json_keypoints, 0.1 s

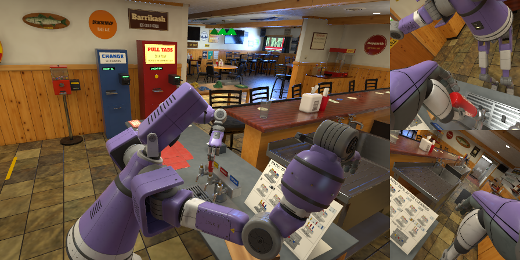R 498 -453 521, 21 7 -97, 97 12 22, 96, tips 15 -12 123, 21 106 124, 4 106 125, -12 107 122. L 465 125 304, 0 2 -100, 66 75 2, 34, tips 15 -22 124, 24 -71 125, 6 -71 125, -10 -41 65. Base. Camera -152 -737 881, 47 80 -38, 87 -49 4
{"right": {"points": [472.9, -461.4, 638.3, 442.2, -459.8, 508.6, 554.5, -446.0, 534.1], "thumb": [15.0, -12.1, 123.0], "index": [21.1, 105.7, 124.2], "middle": [4.0, 106.4, 125.3], "ring": [-12.5, 106.7, 121.6]}, "left": {"points": [465.2, 122.6, 423.9, 482.7, 145.5, 304.4, 447.3, 105.1, 303.5], "thumb": [14.9, -21.9, 124.1], "index": [23.7, -70.6, 125.0], "middle": [6.4, -70.6, 125.1], "ring": [-9.9, -40.7, 64.8]}, "base": [0.0, 0.0, 0.000]}

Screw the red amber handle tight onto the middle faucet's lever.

{"right": {"points": [472.1, -461.5, 638.7, 441.6, -460.0, 509.0, 553.9, -446.2, 534.5]}, "left": {"points": [466.3, 122.7, 424.9, 470.4, 150.1, 305.2, 460.7, 98.6, 304.6], "thumb": [15.6, -23.0, 123.9], "index": [23.7, -70.0, 124.9], "middle": [6.4, -70.7, 125.0], "ring": [-10.0, -40.8, 64.9]}, "base": [0.0, -0.2, 0.000]}
